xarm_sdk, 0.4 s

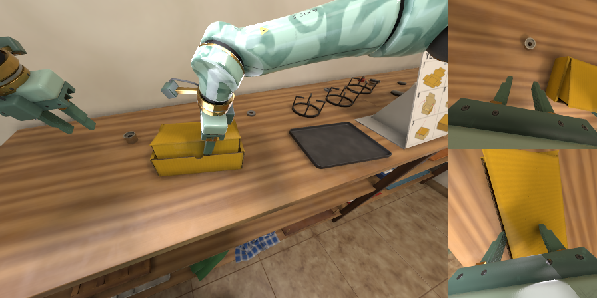R 545 -13 105, 28 17 -95, 96 -3 28, 67. L 567 279 161, 31 -8 -95, 1 -100 9, 40. Base. Camera 237 -12 367, 70 -11 -70, -15 -99 0
right.set_servo_cartesian([545.5, -13.2, 104.8, 163.6, -9.5, 91.2])
right.set_gripper_position(521)
left.set_servo_cartesian([567.5, 279.5, 161.3, 174.5, -17.8, 2.3])
left.set_gripper_position(312)
base.move(0.0, 0.0, 0.0)

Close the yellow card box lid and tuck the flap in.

right.set_servo_cartesian([537.6, -11.9, 100.3, 179.0, -9.9, 88.6])
right.set_gripper_position(591)
left.set_servo_cartesian([567.4, 279.8, 161.2, 174.5, -17.8, 2.3])
